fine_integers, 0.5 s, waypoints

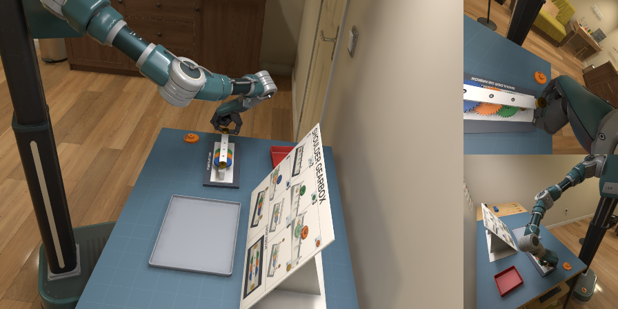R 501 -145 60, -1 0 -100, -75 66 1, 9, tips 17 29 106, 18 62 108, 7 44 72, -10 41 64, -21 40 58. Base. Camera 85 -1275 801, 30 77 -57, 94 -32 7
50096,-14528,6046,12933,-28571,-65,914,1723,2891,10594,1781,6232,10766,653,4378,7169,-964,4067,6365,-2100,3968,5786,0,0,0

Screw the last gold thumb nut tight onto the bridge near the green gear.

50185,-14755,6007,1350,-31377,-37,0,1821,3764,10303,1979,5240,10368,653,4381,6692,-961,4065,5939,-2095,3995,5407,-1,1,-2
